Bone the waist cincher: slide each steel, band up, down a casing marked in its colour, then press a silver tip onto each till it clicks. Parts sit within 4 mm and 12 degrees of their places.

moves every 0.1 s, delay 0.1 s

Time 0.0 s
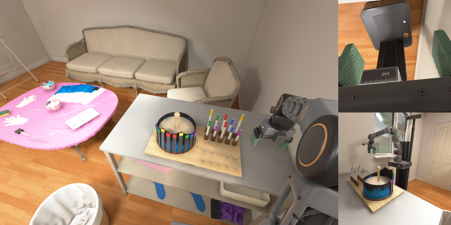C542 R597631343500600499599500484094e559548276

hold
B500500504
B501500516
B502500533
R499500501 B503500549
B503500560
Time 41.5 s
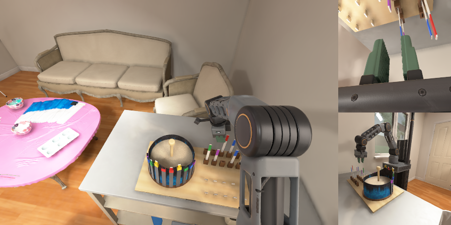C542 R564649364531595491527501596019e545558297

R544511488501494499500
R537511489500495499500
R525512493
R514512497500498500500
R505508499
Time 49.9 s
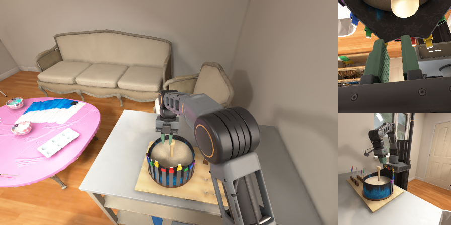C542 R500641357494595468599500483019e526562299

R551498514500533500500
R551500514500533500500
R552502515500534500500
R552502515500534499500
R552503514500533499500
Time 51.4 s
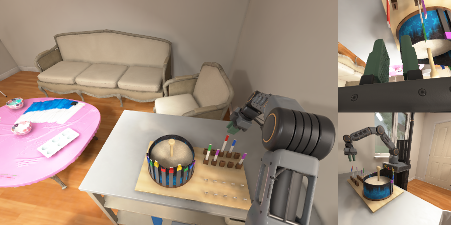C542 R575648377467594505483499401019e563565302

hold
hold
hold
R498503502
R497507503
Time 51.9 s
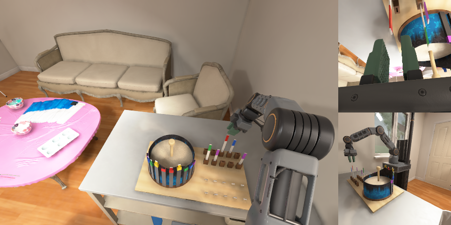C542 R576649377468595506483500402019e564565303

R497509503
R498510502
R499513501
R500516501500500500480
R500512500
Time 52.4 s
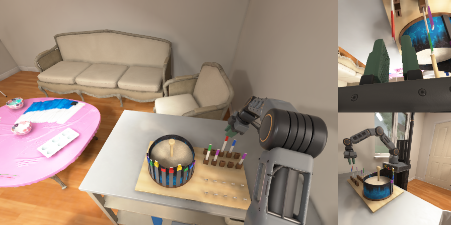C542 R575655378468595506483500402019e564568305

R500507500
hold
R501501500
hold
hold
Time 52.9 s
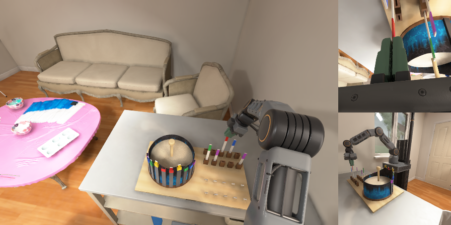C542 R575658378468595506483500401001e565569306

hold
hold
R500489500
R499477500
R498463500
R496455499
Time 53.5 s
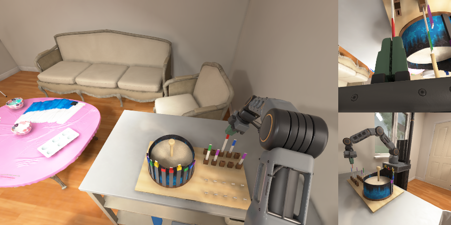C542 R575652378468595506483500402001e564567305

R488452496500501500500
R477455494
R467461491500502501500
R460468489499502501500
R456474487499502500500
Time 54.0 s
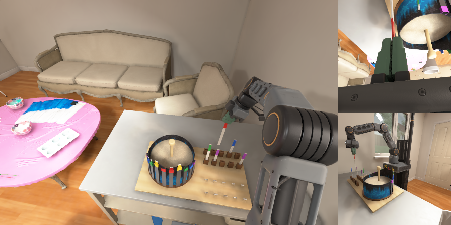C542 R563628375468594507480500402001e558557295

R453478486500502500500
R452482484500502500500
R453485481500502501500
R453487479500502501500
R454489477500502501500
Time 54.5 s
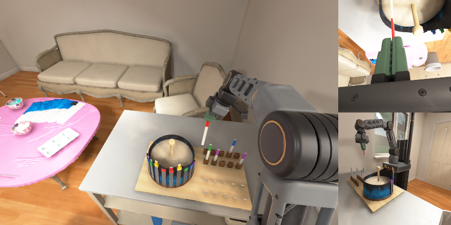C542 R538618366468595508476500403001e548549283

R454490475500502500500
R455491473499502500500
R457491470499502500500
R458491469500502501500
R459490467500502501500
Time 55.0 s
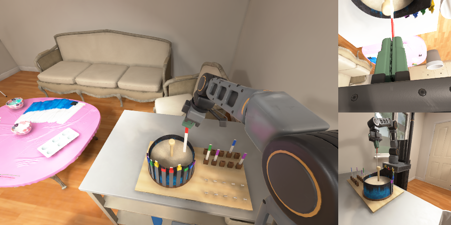C542 R514613352469595509472500404001e542544269

R461491467500502501500
R465493469
R470495472499501500500
R478500480499501500500
R487504488
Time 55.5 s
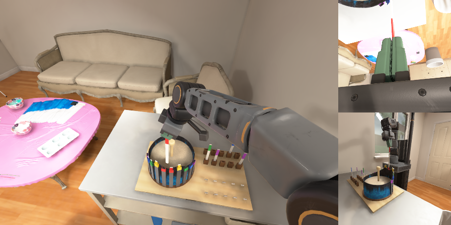C542 R495610336469595510470500405001e542542256

R495506495
R499504499
hold
R500501501
hold
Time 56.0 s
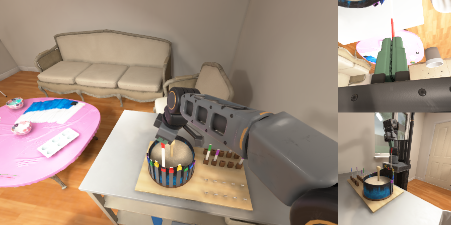C542 R493612334469595510469500405001e542542255

R500500500
hold
R501503500500500501500
R501506501
R501512501
R500517500
R500527500
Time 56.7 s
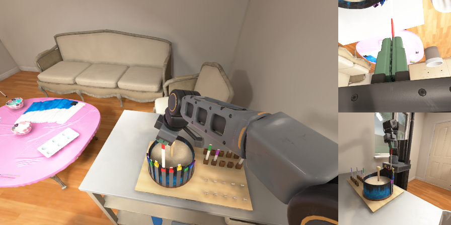C542 R493615335468594510469500405001e541542256

R500536500
R501544501
R501547500
R501548500
R500547500
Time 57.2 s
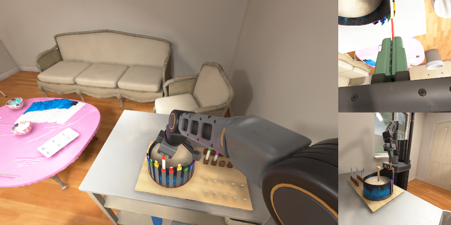C542 R493634335468594510470499405001e538543264

R501544500
R501537500
R501525500501501500500
R501515501501501500519
R501507501500500500500
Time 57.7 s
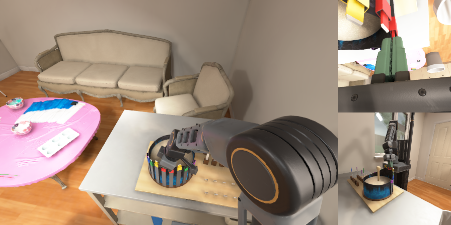C542 R493655334468594510469500405001e533547275

hold
hold
hold
hold
R500500500
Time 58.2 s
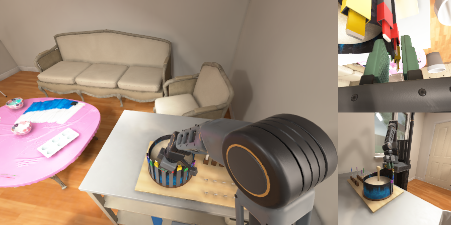C542 R493657335468594510469500405020e532547277

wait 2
R500490500
R502480500
R507475503
R514476507500499500500
R525480514500498500500
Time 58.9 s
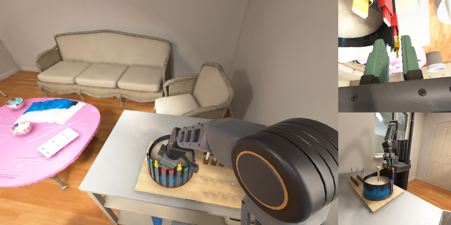C542 R495650335468594510469500405020e535546273

R536486519500497499500
R542494522500497499500
R544501523500497500500
R545504524500497500500
R546506524500497499500
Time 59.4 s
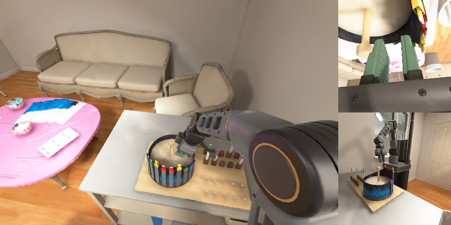C542 R513644345467594509474500403020e540545274

R545508523500497499500
R545509523500497499500
R545509523500497499500
R544508523500497499500
R539509521501497499500
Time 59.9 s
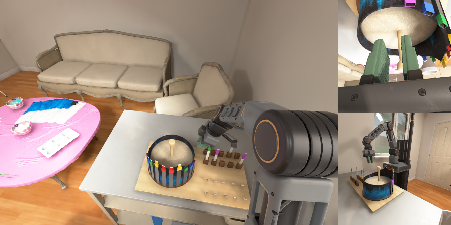C542 R537648357468594506479500402020e547550286

R533509517
R522510511500499500500
R512511506
hold
R500502501
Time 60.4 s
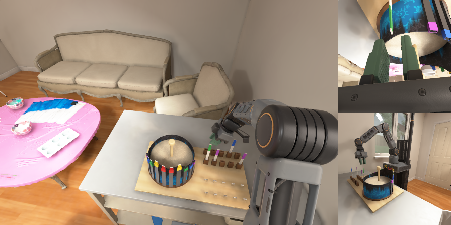C542 R552653364467594505483500401020e554556295

hold
hold
R499507501
R498514502
R498519502
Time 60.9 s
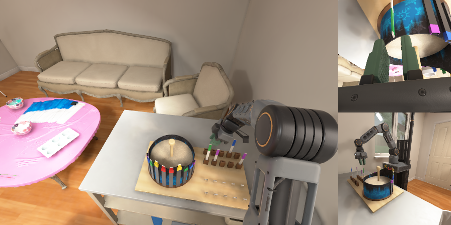C542 R552655365468594506483500401020e554557296

R499518501500500500480
R500513500
R500506500
R500502500
hold
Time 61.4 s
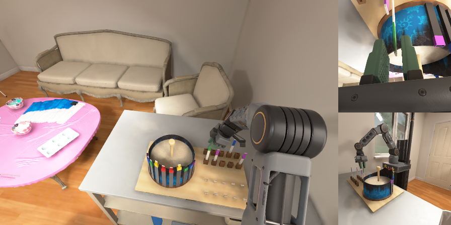C542 R552662365468594505483500401020e554560299

hold
hold
hold
hold
R500489500
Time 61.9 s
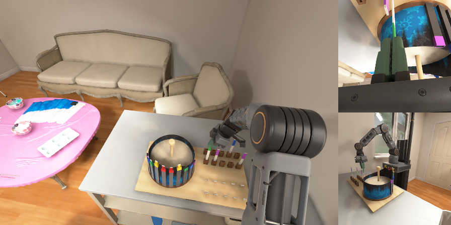C542 R552662365468594505483500401001e554560300

R500477500
R499464499500498500500
R497455497500496500500
R489453490500490500500
R481456483500485500500
